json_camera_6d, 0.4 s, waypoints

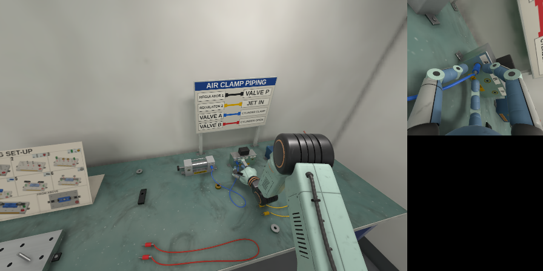R 204 174 882, -23 -31 92, 82 -58 1, 32, tips 0 -24 147, 21 12 147, -20 12 147. Base. Head -13 33. Camera 1528, 0 -83 -55
{"arm": {"position": [0.204, 0.174, 0.882], "rotation": [-0.530, -0.757, -0.383, 0.817, -0.577, 0.010], "gripper": 0.032, "thumb": [0.000, -0.024, 0.147], "index": [0.021, 0.012, 0.147], "middle": [-0.020, 0.012, 0.147]}, "base": [0.000, 0.000, 0.000], "head": [-0.233, 0.584]}

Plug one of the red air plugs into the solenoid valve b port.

{"arm": {"position": [0.204, 0.173, 0.879], "rotation": [-0.531, -0.753, -0.389, 0.816, -0.578, 0.006], "gripper": 0.030, "thumb": [0.000, -0.023, 0.147], "index": [0.020, 0.011, 0.147], "middle": [-0.019, 0.011, 0.147]}, "base": [-0.001, 0.000, 0.000], "head": [-0.242, 0.584]}
